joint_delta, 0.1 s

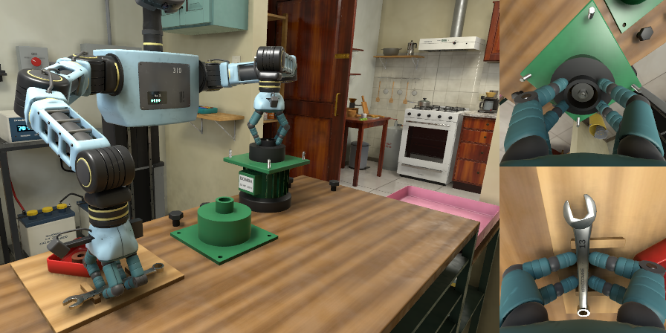R joints 80 48 -101 50 -83 71 6, 565 -446 885, 1 0 -100, -100 9 -1, 13, tips 19 -14 109, 19 14 109, -19 14 108, -19 -14 108. L joints 98 32 -90 99 -83 93 -67, 465 89 1073, 0 0 -100, -69 -72 0, 40, tips 19 28 131, 19 -28 131, -19 -28 131, -19 27 131. Torso joints 751. Base. Camera 1072 -701 1253, -63 74 -25, 76 65 3

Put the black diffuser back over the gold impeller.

R531518495532497523514505t500497499i500502500m500502500r500498500 L523503516495523527526518t500510500i500490500m500492500r500511500 B500500500
